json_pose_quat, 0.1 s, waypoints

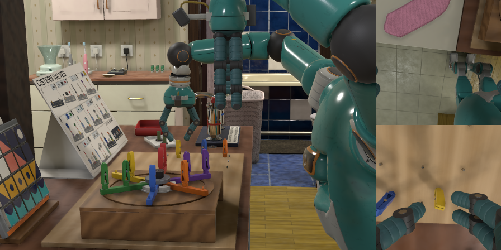R 480 -470 80, 4 -3 -100, 100 6 4, 29, tips 0 -23 145, 12 22 147, -12 23 147. L 345 296 324, 0 0 -100, 0 -100 0, 126, tips 0 75 145, 12 -74 147, -12 -74 147. Base. Camera 353 1223 466, 6 -98 -20, -100 -6 -2
{"right": {"position": [0.480, -0.470, 0.080], "rotation": [0.022, 0.685, 0.729, 0.003], "gripper": 0.029, "thumb": [0.000, -0.023, 0.145], "index": [0.012, 0.022, 0.147], "middle": [-0.012, 0.023, 0.147]}, "left": {"position": [0.345, 0.296, 0.324], "rotation": [0.001, 1.000, 0.001, 0.001], "gripper": 0.126, "thumb": [0.000, 0.075, 0.145], "index": [0.012, -0.074, 0.147], "middle": [-0.012, -0.074, 0.147]}, "base": [0.000, 0.000, 0.000]}

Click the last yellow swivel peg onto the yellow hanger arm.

{"right": {"position": [0.480, -0.471, 0.082], "rotation": [0.019, 0.662, 0.749, 0.001], "gripper": 0.038, "thumb": [0.000, -0.028, 0.145], "index": [0.012, 0.027, 0.147], "middle": [-0.012, 0.027, 0.147]}, "left": {"rotation": [0.000, 1.000, 0.001, 0.000]}}
